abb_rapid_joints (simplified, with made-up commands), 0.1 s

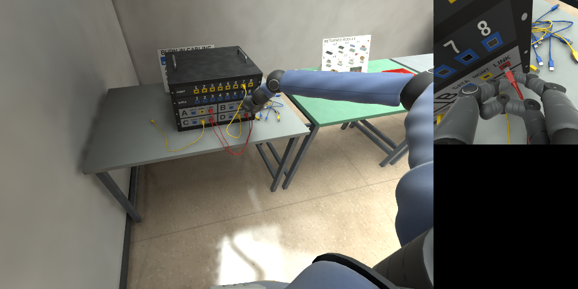R joints 83 55 -99 97 -43 -35 -116, 960 -409 935, 67 -8 -74, -45 -84 -31, 0, tips 0 -1 170, 15 25 177, -15 -24 120. Torso joints 758. Base. Head -14 46. Camera 135 -27 1574, 67 -16 -73, -24 -97 0
MoveAbsJ [83.4,55.2,-98.8,97.0,-43.3,-35.3,-116.0], v10, fine, tool0;
g_MoveTo 0.0;
Set_thumb [0.0,-1.3,169.8];
Set_index [15.2,24.7,176.7];
Set_middle [-15.2,-24.2,119.7];
Set_torso [757.5];
Set_base [0.0,0.0,0.0];
Set_head [-13.7,46.2];

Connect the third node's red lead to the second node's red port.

MoveAbsJ [83.5,55.0,-98.6,96.5,-43.4,-34.7,-116.0], v30, fine, tool0;
Set_thumb [0.0,15.8,158.6];
Set_index [15.2,0.6,167.5];
Set_middle [-15.2,-25.2,118.7];
Set_head [-13.6,46.2];
